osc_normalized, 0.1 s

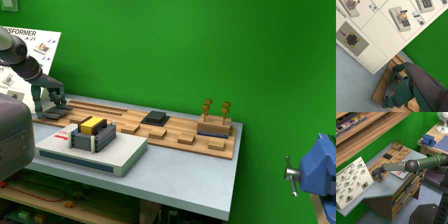R 581 290 30, 0 -12 -99, 100 5 -1, 93, tips 11 0 125, 23 109 123, 4 107 126, -10 40 66, -21 39 60. Base. Camera -103 -341 361, 89 29 -34, 33 -94 6

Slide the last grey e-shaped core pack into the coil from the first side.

[-0.032, -0.032, 0.101, 0.000, 0.000, 0.000, -0.62, 0.000, 0.000, 0.000, 0.000, 0.000, 0.000, 0.000, 0.000, 0.000, 0.000, 0.000, 0.000, 0.000, 0.000, 0.000, 0.000, 0.000, 0.000]
